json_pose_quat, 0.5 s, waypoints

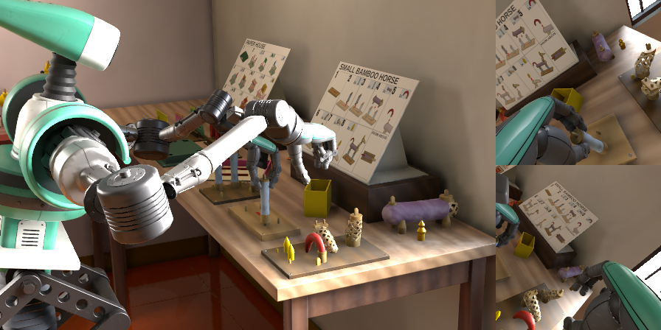R 533 -268 212, 30 16 -94, 83 44 34, 40, tips 15 19 124, 23 74 125, 6 75 125, -10 40 66, -21 39 59. L 529 -19 114, 2 -2 -100, -99 -13 -1, 14, tips 15 -32 124, 24 -61 125, 6 -61 125, -10 -43 56, -22 -42 51. Base. Camera -107 -1527 635, 35 89 -28, 93 -38 -3
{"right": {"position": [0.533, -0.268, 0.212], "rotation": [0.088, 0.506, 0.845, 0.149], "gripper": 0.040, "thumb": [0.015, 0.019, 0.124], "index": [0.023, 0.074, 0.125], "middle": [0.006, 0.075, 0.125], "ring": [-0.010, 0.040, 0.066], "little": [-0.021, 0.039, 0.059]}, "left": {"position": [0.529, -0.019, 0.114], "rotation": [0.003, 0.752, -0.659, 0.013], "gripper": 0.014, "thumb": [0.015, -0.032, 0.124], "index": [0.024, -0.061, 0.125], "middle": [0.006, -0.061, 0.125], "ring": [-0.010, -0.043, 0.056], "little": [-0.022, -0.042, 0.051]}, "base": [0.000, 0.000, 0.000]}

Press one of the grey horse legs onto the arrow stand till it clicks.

{"right": {"index": [0.024, 0.074, 0.126]}, "left": {"position": [0.529, -0.020, 0.108], "gripper": 0.000, "thumb": [0.015, -0.045, 0.119], "index": [0.023, -0.056, 0.124], "middle": [0.006, -0.054, 0.121], "little": [-0.021, -0.042, 0.051]}}
